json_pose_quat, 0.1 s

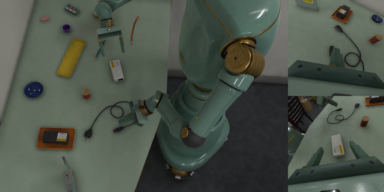R 405 -222 100, -1 80 -61, 100 1 -1, 85. L 440 127 53, 79 0 -61, 1 -100 1, 0. Base. Camera 546 823 1551, -14 -47 -87, -97 24 2
{"right": {"position": [0.405, -0.222, 0.100], "rotation": [0.318, -0.632, -0.635, -0.310], "gripper": 0.085}, "left": {"position": [0.440, 0.127, 0.053], "rotation": [0.002, 0.898, 0.009, 0.441], "gripper": 0.000}, "base": [0.000, 0.000, 0.000]}

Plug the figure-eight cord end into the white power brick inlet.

{"right": {"position": [0.404, -0.222, 0.100]}, "left": {"position": [0.438, 0.114, 0.061], "rotation": [0.034, 0.896, -0.048, 0.440]}}
